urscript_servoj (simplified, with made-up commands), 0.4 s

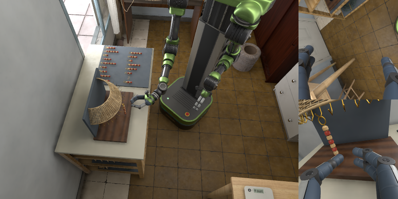R joints -31 7 78 83 27 21, 666 -67 104, 81 -56 -15, -58 -80 -16, 18, tips 0 -18 145, 12 17 147, -12 17 146. L joints 8 -34 135 0 -108 -1, 300 253 22, 52 7 -85, -84 -11 -53, 126, tips 0 75 145, 12 -74 147, -12 -74 146. Torso joints 595. Base. Camera 1078 499 1340, -36 -36 -86, -71 71 0
right: servoj([-0.5495, 0.1302, 1.3654, 1.4529, 0.4679, 0.3580])
right: rq_move(219)
right: set_thumb([0.000, -0.018, 0.145])
right: set_index([0.012, 0.017, 0.147])
right: set_middle([-0.012, 0.017, 0.146])
left: servoj([0.1449, -0.6003, 2.3476, -0.0015, -1.8871, -0.0098])
left: rq_move(0)
left: set_thumb([0.000, 0.075, 0.145])
left: set_index([0.012, -0.074, 0.147])
left: set_middle([-0.012, -0.074, 0.146])
set_torso([0.595])
set_base([0.000, 0.000, 0.0000])

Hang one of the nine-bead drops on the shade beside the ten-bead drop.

right: servoj([-0.2501, -0.1336, 1.6712, 1.3923, -0.0584, 0.5634])
right: set_thumb([0.000, -0.017, 0.146])
left: servoj([0.1440, -0.5993, 2.3466, -0.0020, -1.8874, -0.0086])
set_base([0.000, 0.000, -0.0001])
